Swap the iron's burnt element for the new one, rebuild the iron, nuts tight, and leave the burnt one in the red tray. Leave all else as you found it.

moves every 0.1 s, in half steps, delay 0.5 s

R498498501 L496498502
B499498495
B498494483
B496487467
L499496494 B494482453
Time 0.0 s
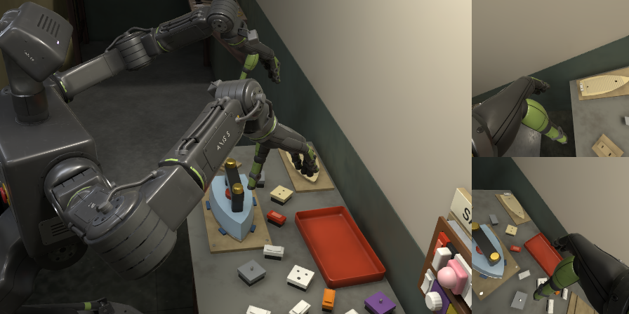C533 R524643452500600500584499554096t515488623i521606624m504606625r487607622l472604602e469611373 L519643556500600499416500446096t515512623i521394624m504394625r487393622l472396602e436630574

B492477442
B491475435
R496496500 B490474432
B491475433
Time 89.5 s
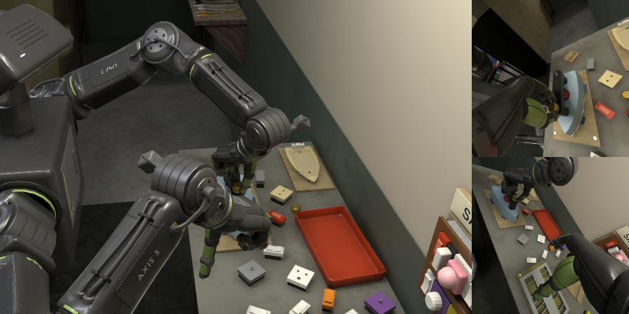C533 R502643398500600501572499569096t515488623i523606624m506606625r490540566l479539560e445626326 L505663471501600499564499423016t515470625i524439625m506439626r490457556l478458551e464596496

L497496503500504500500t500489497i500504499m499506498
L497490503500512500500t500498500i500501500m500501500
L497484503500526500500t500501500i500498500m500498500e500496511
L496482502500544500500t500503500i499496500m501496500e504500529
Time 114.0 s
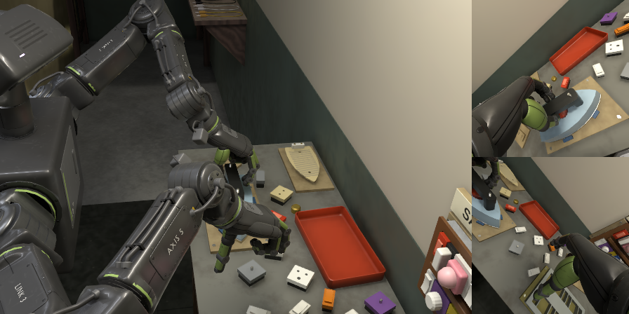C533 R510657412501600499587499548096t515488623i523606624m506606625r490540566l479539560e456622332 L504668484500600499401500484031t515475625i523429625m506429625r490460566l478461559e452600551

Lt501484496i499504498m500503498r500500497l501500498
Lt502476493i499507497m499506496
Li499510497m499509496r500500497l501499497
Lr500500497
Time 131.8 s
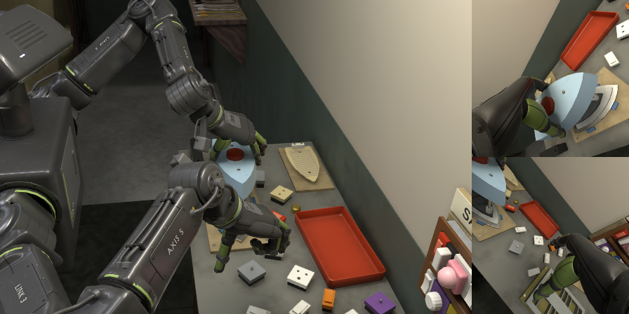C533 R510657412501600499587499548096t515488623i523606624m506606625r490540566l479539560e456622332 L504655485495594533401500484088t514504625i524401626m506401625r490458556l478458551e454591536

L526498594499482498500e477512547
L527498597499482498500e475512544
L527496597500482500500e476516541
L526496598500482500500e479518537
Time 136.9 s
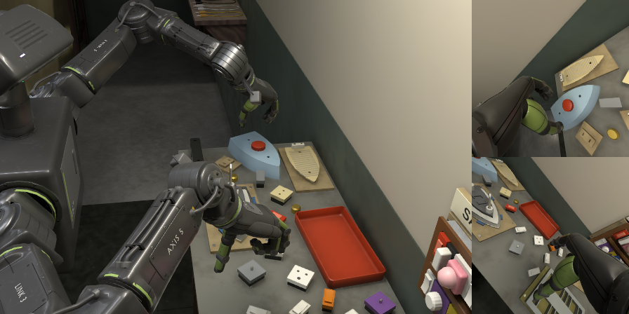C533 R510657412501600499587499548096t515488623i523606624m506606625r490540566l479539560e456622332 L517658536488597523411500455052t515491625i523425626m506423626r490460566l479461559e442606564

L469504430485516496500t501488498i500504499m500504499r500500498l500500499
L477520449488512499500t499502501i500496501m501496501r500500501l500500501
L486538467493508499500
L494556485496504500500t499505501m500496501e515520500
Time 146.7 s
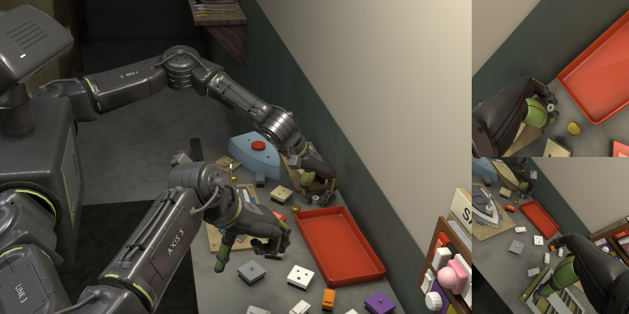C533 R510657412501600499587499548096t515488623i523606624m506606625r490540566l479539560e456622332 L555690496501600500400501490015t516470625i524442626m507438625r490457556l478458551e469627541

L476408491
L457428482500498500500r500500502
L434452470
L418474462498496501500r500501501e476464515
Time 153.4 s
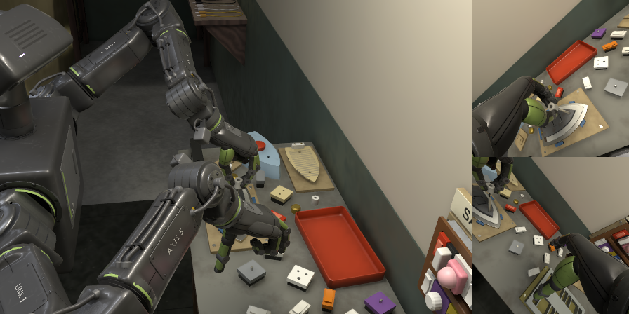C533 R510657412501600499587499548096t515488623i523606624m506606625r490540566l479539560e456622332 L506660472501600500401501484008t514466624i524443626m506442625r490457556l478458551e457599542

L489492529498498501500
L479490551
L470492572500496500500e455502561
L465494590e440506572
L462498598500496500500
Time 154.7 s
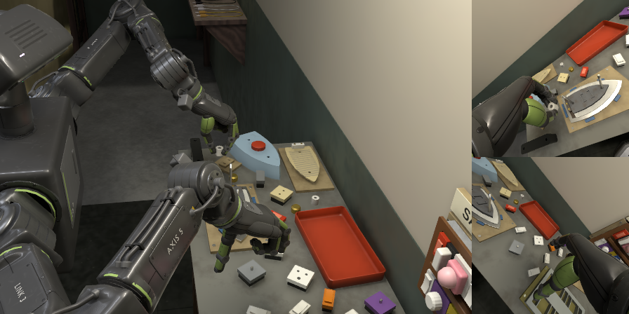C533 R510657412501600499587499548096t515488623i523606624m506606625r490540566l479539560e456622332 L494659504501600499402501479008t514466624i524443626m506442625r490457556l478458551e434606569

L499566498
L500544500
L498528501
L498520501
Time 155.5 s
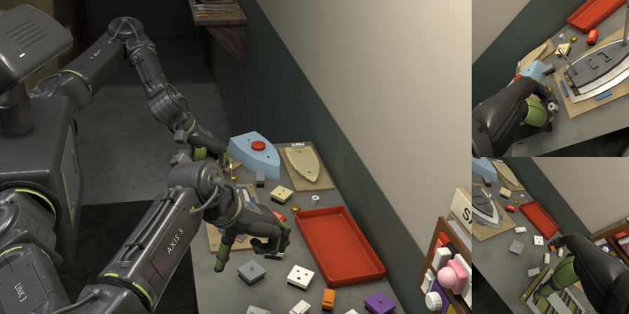C533 R510657412501600499587499548096t515488623i523606624m506606625r490540566l479539560e456622332 L490689516500600500403500476008t514466624i524443626m506442625r490457556l478458551e430623578

Rt500512501i500485501m500488500 Lt501497499i499502499m500501499
Rt500513501i501486501m500488500 L500496500t500501500i500499500m500499500
Rt500512500i501495500m500488500 L500492500t500503500i500497500m500497500
Rt500505500i500496500m500495500 L498484501t500505500i500495500m500495500
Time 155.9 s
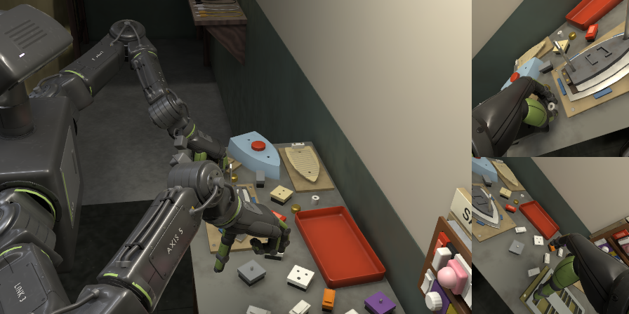C533 R510657412501600499587499548096t515488623i523606624m506606625r490540566l479539560e456622332 L490691516500600500403500476008t514466624i524443626m506442625r490457556l478458551e431624578

Rt500504500m500495500 L498470501t501511500i500487499m500488500r500502503l501502503e491482500
Rt500511500i499495500m500495500r500500499l500500499 L498448501t501508500i500489500m500491501l500501503e488472497
Rt500502500i500501500m500499500 L499426498t501504500i500494500r500502506l500501504e482466499
Ri501500500m501500500l500501500 L500408500l500501502e478464499
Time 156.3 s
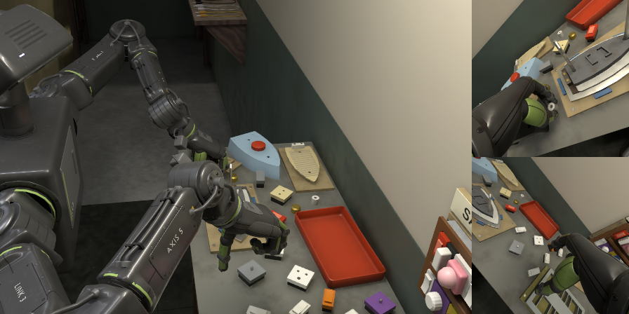C533 R510657412501600499587499548080t515499624i523592626m506596625r490540566l479539560e456622332 L490691516500600500403500476010t514467624i524442626m506441625r490457556l478458551e431624578

Ri500501500 L499400503l501502504e474464500
Rr500500501 L497408514497502499500r500500502e465478505
R499498503 L498426529496504500500r500500502l501501503
R497498512500502500500l500499500 L499450553491508500500r500500502
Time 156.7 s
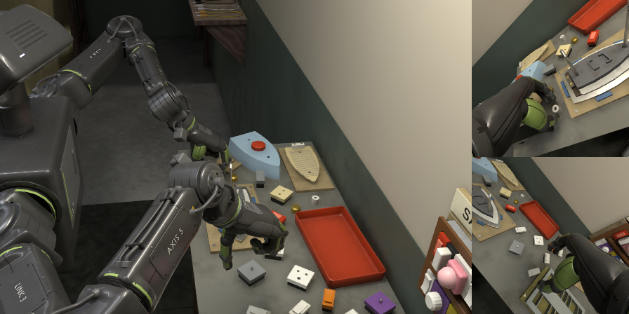C533 R510657412501600499587499548063t515509624i523587626m506587625r490540566l479539559e456622332 L490682516500600500403500476032t515477625i524430626m506430625r490459559l478459554e428618578

R496498526500504500500 L499472577488512497500r500500502
R495500548500506500500 L499486597483514496500r500500502l500499501
R494500566500510500500 L498492606483514496500
R493500584500512500500 L500496609483514496500
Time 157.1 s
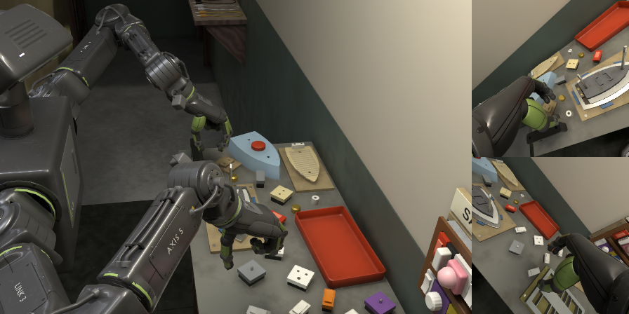C533 R510657412501600499587499548067t515506624i523588626m507588625r490540566l479540560e456622332 L489662518501600498403500477031t515476624i524430626m506430626r490459563l479461558e420614579

R491500594502512499500e561452580 L499496607482514499500
R491500598502514499500e560450592 L498494606482514499500
R492500597500514500500e557456600 L499494603484514498500
R490500596500514500500e550462605 L500496590487514499500
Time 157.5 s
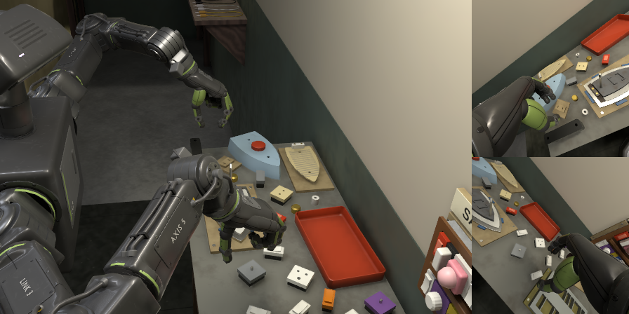C533 R509657420501600500589499545067t515506624i523588626m507588625r490540566l479539560e463618338 L489656535502599487401500486031t515476624i524430626m506430626r490460566l479461559e402628585

R491500598501514497500e541466609 L500496574488512499500
R492500595501514497500e531472611 L498496551493508499500
R492500595502514499500e523476612 L498496529496504500500
R490498596502514499500 L499494512
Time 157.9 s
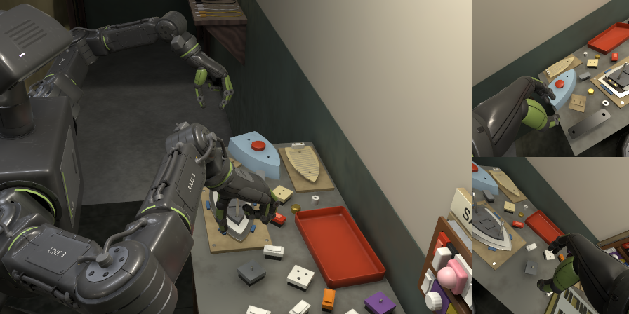C533 R508657441501600500593499536067t515506624i523588626m507588625r490540566l479539560e476607358 L489655559501596473400500496031t515476624i524430626m506430626r490459566l479461560e393635586

R490500592502514499500
R490506581502512499500
R491514565502508499500
R495534539500506500500
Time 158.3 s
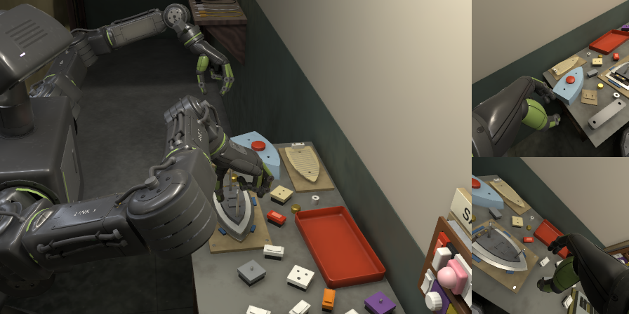C533 R506658460502600499596499527067t515506624i523588626m507588625r490540566l479539560e483602376 L489655573500594466400501503031t515476624i524430626m506430626r490459566l479461560e394636586

R497554519e507520536
R498566505e510524522
R497566499
R499552498
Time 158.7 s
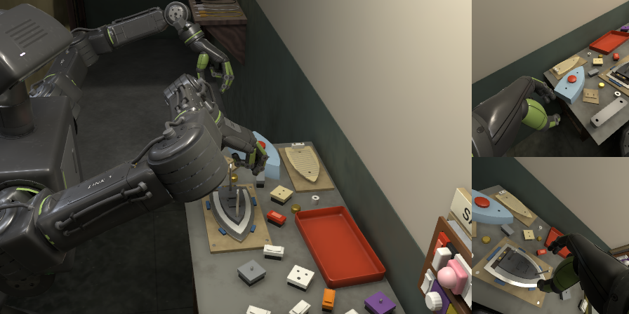C533 R504659483502600500599498516067t515506624i523588626m507588625r490540566l479539560e485601403 L489654575500594465400501504031t515476624i524430626m506430626r490459566l479461560e394635586

R499530498
R497512497
R497502497
hold
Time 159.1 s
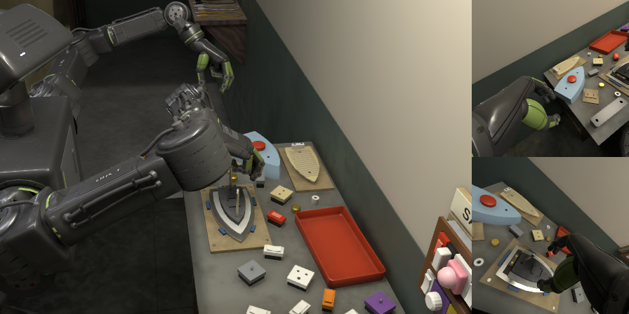C533 R504670487502600500599499514067t515506624i523588626m507588625r490540566l479539560e487604408 L489654575500594465400501504031t515476624i524430626m506430626r490459566l479461560e394635586

hold
hold
hold
R502498495 L498498496
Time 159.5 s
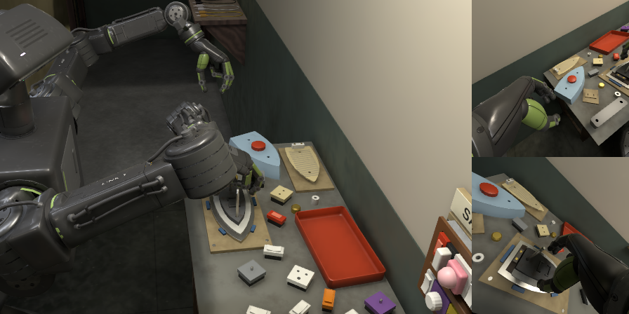C533 R503678487502600500599498515067t515506624i523588626m507588625r490540566l479539560e489608410 L489654575500594465400501504031t515476624i524430626m506430626r490459566l479461560e394635586

L499498494
hold
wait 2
R497504497
R497512499
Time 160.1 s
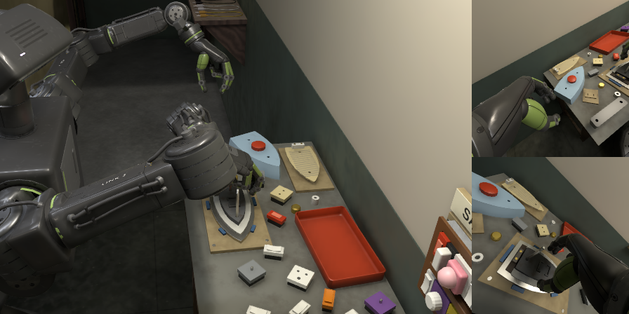C533 R504678487502600500599498514067t515506624i523588626m507588625r490540566l479539560e489608409 L489654574500594465400501504031t515476624i524430626m506430626r490459566l479461560e394635586

R497520499502500499500
R498524501
R497522499
R497516499
R497508499
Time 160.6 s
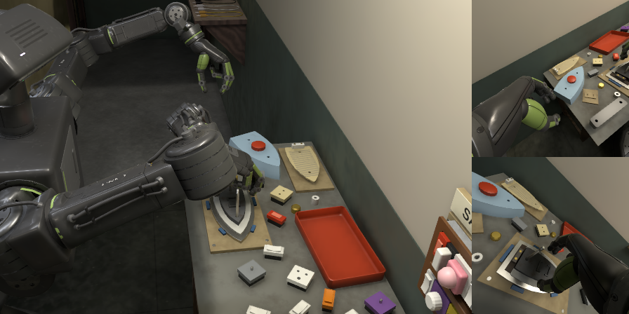C533 R504679487502600500599498515067t515506624i523588626m507588625r490540566l479539560e489609409 L489654574500594465400501504031t515476624i524430626m506430626r490459566l479461560e394635586

hold
hold
hold
Rt500505500i500496500m500495500
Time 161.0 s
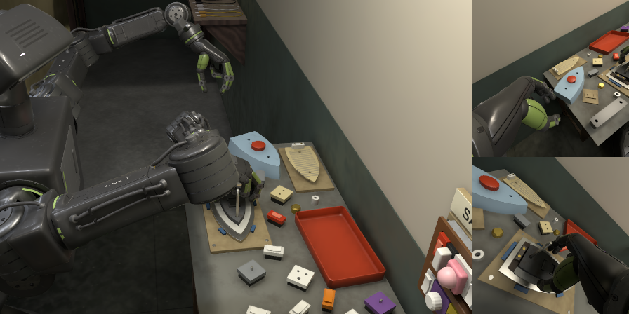C533 R503684487502600500599498514067t515506624i523588626m507588625r490540566l479539560e490612410 L489654574500594465400501504031t515476624i524430626m506430626r490459566l479461560e394635586

hold
Rt500505500i500496500m500495500
Rt500505500i500496500m500495500
Rt500499500i500496500m500495500
Rt500499500i500495500m500495500
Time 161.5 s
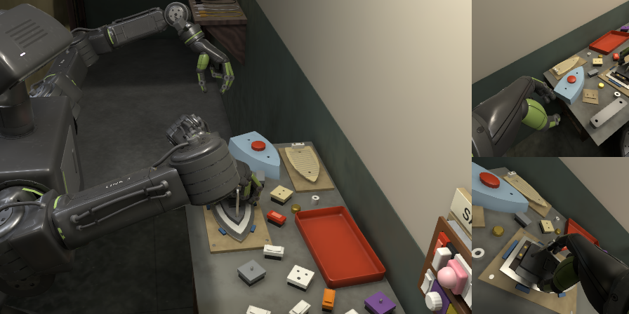C533 R503685487502600501599498515065t515507624i523587626m507587625r490540566l479539560e490612411 L489654574500594465400501504031t515476624i524430626m506430626r490459566l479461560e394635586

Rt500506500i500498500m500497500
Rt501522497i500493499m499492498r500500498l500501498
Rt502536493i499486498m499486496r500500497l501500497
Rt503539490i499483497m499483495r500500497l501501497
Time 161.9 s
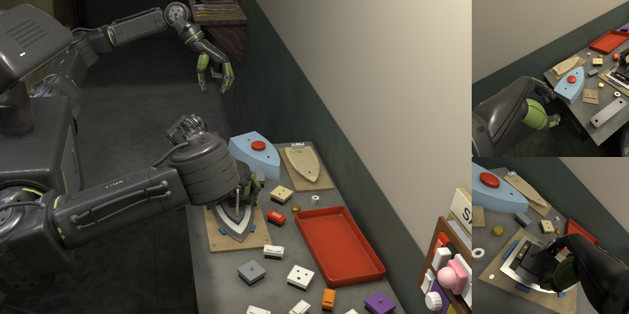C533 R503685487502600501599498515056t515510624i523582626m507581626r490540566l479539560e490612411 L489654574500594465400501504031t515476624i524430626m506430626r490459566l479461560e394635586

Rt503539489i499480496m500480494r500500497l501501497
Rr500500497
Rr500500497l500500498
Rm499480494r500500497l500500498
hold
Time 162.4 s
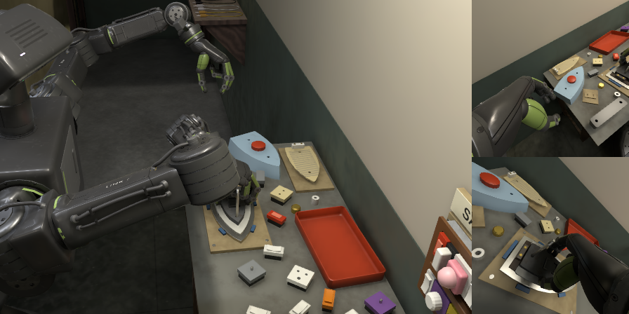C533 R503685487502600501599498515053t515513624i523581625m506580625r490540565l479539558e490612411 L489654574500594465400501504031t515476624i524430626m506430626r490459566l479461560e394635586

Rr500501497l500501498
hold
hold
R498492496r499501499l500501499
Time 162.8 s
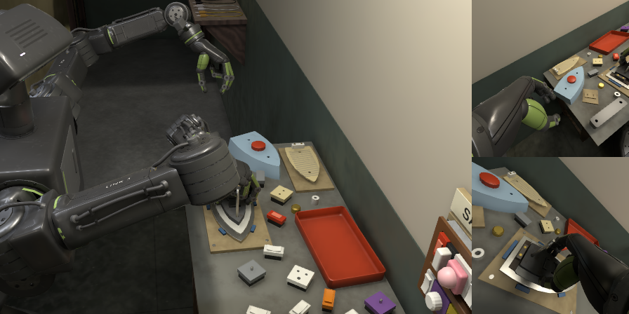C533 R503685487502600501599498514052t515513624i524580625m507579625r491540561l479540555e490612411 L489654574500594465400501504031t515476624i524430626m506430626r490459566l479461560e394635586

R500484496
R500474496e494482496
R499472498r500501499l500500499e493480499
R499466498t504532490
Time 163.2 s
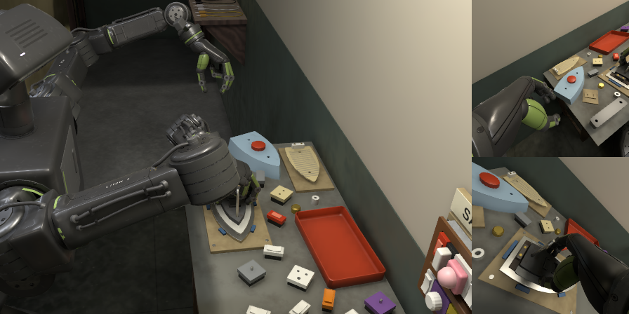C533 R503685487502600501599498514052t515513624i524580625m507579625r491541557l479541552e490612411 L489654574500594465400501504031t515476624i524430626m506430626r490459566l479461560e394635586

R499470498i498487497r500502499
R499480498
hold
hold
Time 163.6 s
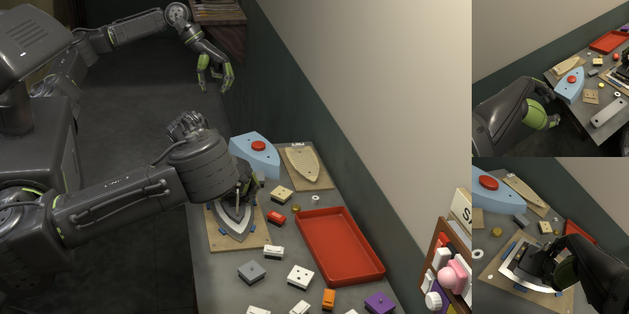C533 R503681487502600500599498514041t514520624i524574625m506576625r490541557l478542551e489610410 L489654574500594465400501504031t515476624i524430626m506430626r490459566l479461560e394635586

hold
R498492496503500503500
R500490496508500503500
R501490493511500504500
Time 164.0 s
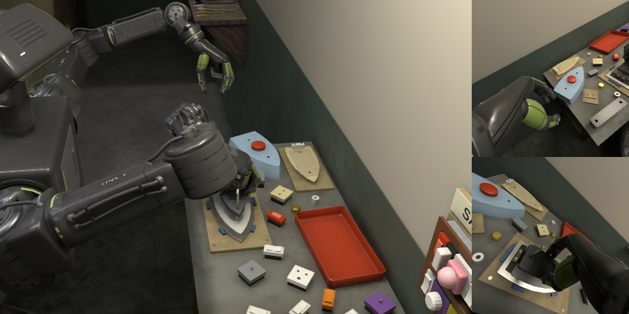C533 R503678487502600501599498514041t514520624i523574625m506576625r490543556l478542551e489608409 L489654574500594465400501504031t515476624i524430626m506430626r490459566l479461560e394635586

R499488494511498506500
R500486496509498505500
R499484498505500502500
R499480498
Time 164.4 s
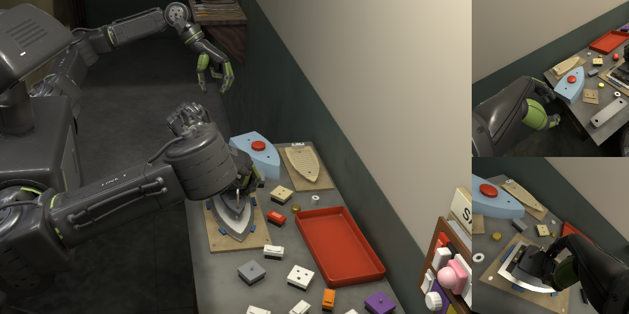C533 R504677487500600503599499514041t514520624i523574625m506576625r490543556l478542551e489608407 L489654574500594465400501504031t515476624i524430626m506430626r490459566l479461560e394635586

R499478498
R499484498
hold
R498492496
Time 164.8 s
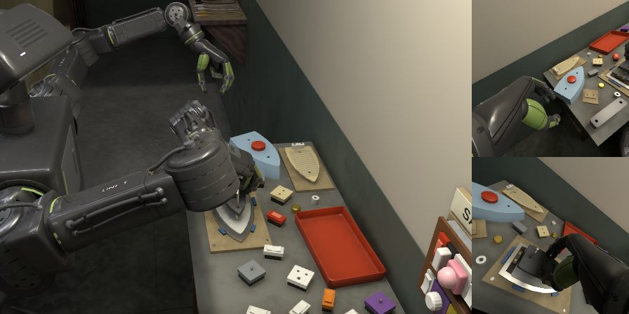C533 R504675486497600509599502515041t514520624i523574625m506576625r490543556l478542551e490609403 L489654574500594465400501504031t515476624i524430626m506430626r490459566l479461560e394635586

hold
hold
hold
R498490496504500498500
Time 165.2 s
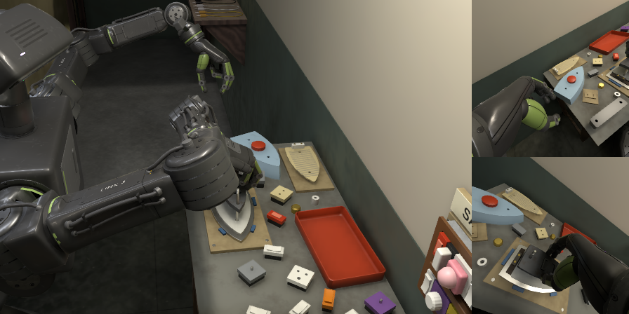C533 R504673487497599510599501514041t514520624i523574625m506576625r490543556l478542551e489608403 L489654574500594465400501504031t515476624i524430626m506430626r490459566l479461560e394635586

R498486496506500499500
R498480496
R498476496
R499470498
R502464499e491480500
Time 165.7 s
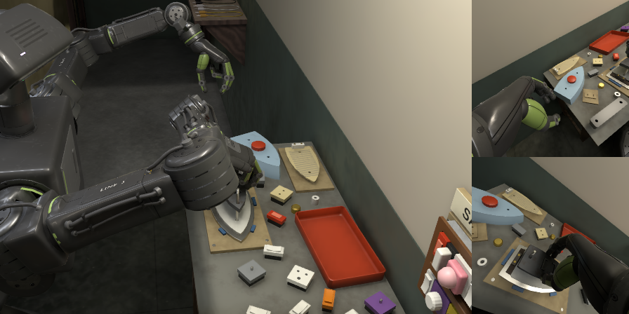C533 R504673486497599510599501515041t514520624i523574625m506576625r490543556l478542551e489608402 L489654574500594465400501504031t515476624i524430626m506430626r490459566l479461560e394635586

R503464497t503528490i500496500m500485495e490480498
R498472496t501512496i500490498m500489498e493486499
R498476496t497482510i502505504m500505506r500497510l501497509e494488501
R497486499t497482510i501504503m500505506
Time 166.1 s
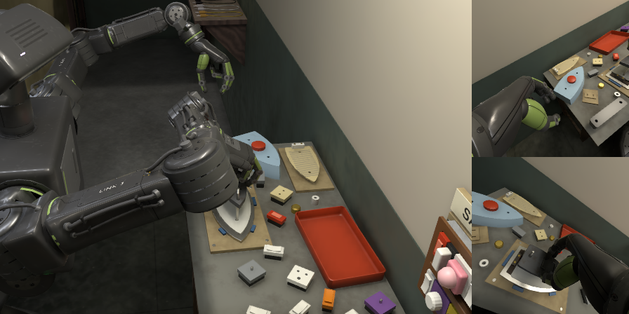C533 R503669486497599512599501515034t515522624i522563622m506578626r490543556l478542551e489607401 L489654574500594465400501504031t515476624i524430626m506430626r490459566l479461560e394635586

R497494499t497487507i501501502m500502504
Rt499500502i500496500
Rt500505500i500495500m500495500r500500501
Rt500505500i500495500m500495500
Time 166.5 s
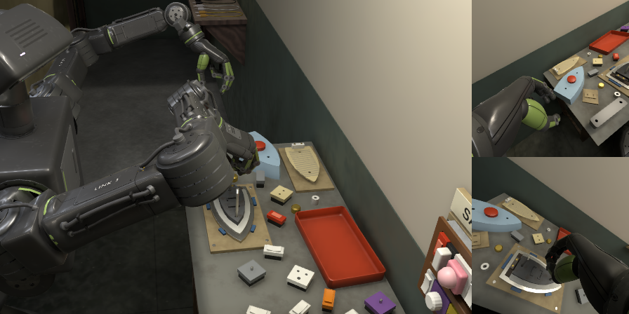C533 R504662486497599512599501515000t518552615i523560622m506556620r490543556l478542551e487603400 L489654574500594465400501504031t515476624i524430626m506430626r490459566l479461560e394635586

Rt500505500i500496500m500495500
R499500498t500487500i500508500m500510500
R497506499497500499500t500474500i500521500m500524500
R498512501492500497500t500466500i500529500m500532500
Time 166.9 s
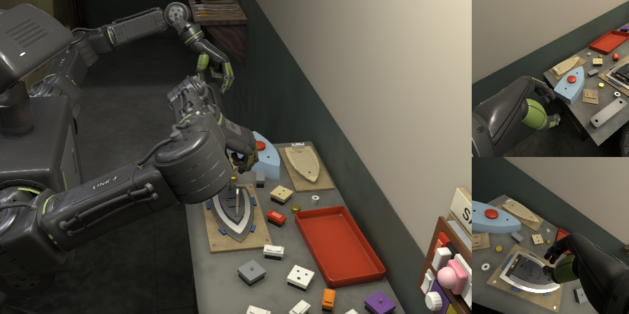C533 R504661486497599512599501514009t515537624i524562625m506559625r490540566l479539560e487603400 L489654574500594465400501504031t515476624i524430626m506430626r490459566l479461560e394635586

R496516502492500497500m500522500
R496520502492500497500
R496522502492500497500
R498522501492500497500i500501500
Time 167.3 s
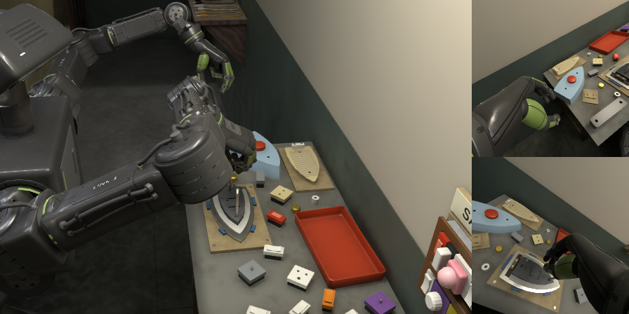C533 R504661486497599512599501515011t515535625i524562625m506560625r490540566l479539560e487603400 L489654574500594465400501504031t515476624i524430626m506430626r490459566l479461560e394635586

R498524501495500498500
R497524499497500497500
R497522499497498499500
R497522499
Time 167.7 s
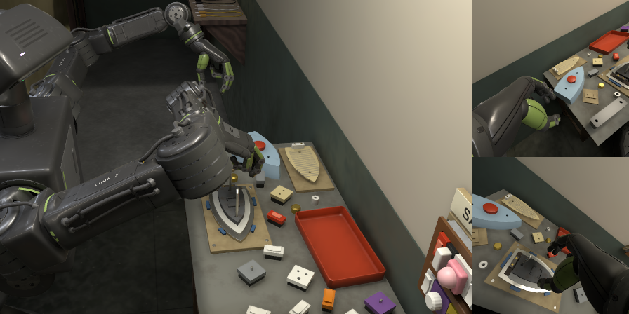C533 R503666487500600506599500515066t515506625i524587625m506587625r490540566l479539560e487604405 L489654574500594465400501504031t515476624i524430626m506430626r490459566l479461560e394635586

R499522498499500498500
R497522499
R497520499500500500500
R499516498e501502506
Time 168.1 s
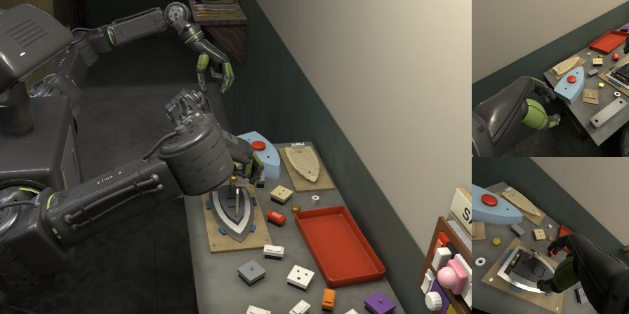C533 R503671487501600502599498515067t515506625i524588625m506588625r490540566l479539560e488606408 L489654574500594465400501504031t515476624i524430626m506430626r490459566l479461560e394635586

hold
hold
hold
R498510496
